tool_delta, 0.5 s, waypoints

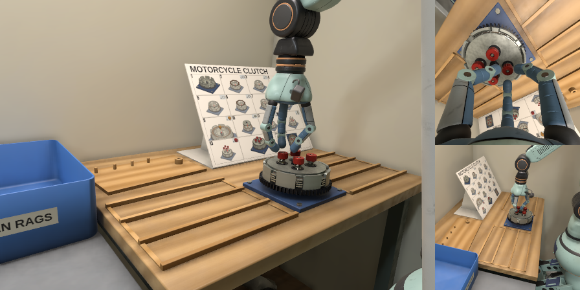R 148 154 646, 1 100 0, -85 1 53, 28, tips 0 -22 146, 19 11 147, -19 11 146. Base. Camera 258, 1 24 97, 100 -4 0

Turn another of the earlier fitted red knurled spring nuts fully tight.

R500501514499501500501t500500500i500500500m500500500 B500500500
